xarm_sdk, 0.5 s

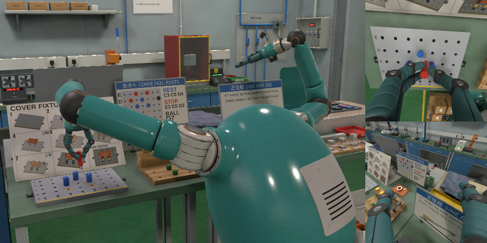R 405 -424 403, 89 21 -42, 28 -96 11, 126, tips 0 -75 146, 12 74 147, -12 74 147. L 594 276 116, -1 -1 -100, -33 -95 1, 5, tips 0 12 145, 12 -10 146, -12 -11 147. Base. Camera -642 956 547, 70 -67 -23, -70 -72 -1
right.set_servo_cartesian([405.1, -423.8, 403.0, 165.7, -64.6, 29.1])
right.set_gripper_position(850)
right.move_thumb(0.0, -74.9, 145.6)
right.move_index(11.5, 73.6, 146.7)
right.move_middle(-11.5, 73.6, 146.7)
left.set_servo_cartesian([593.8, 276.2, 116.5, 179.4, 0.4, -19.1])
left.set_gripper_position(37)
left.move_thumb(0.0, 12.0, 145.1)
left.move_index(11.5, -10.4, 146.3)
left.move_middle(-11.5, -10.7, 146.5)
base.move(0.0, 0.0, 0.0)

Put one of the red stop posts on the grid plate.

right.set_servo_cartesian([405.2, -423.9, 403.0, 165.7, -64.6, 29.1])
left.set_servo_cartesian([639.0, 358.9, 102.9, 179.8, 0.3, -19.0])
left.set_gripper_position(0)
left.move_thumb(0.0, 3.1, 141.6)
left.move_index(11.5, -3.9, 143.6)
left.move_middle(-11.5, -4.6, 144.4)
base.move(-0.1, 0.2, 0.0)
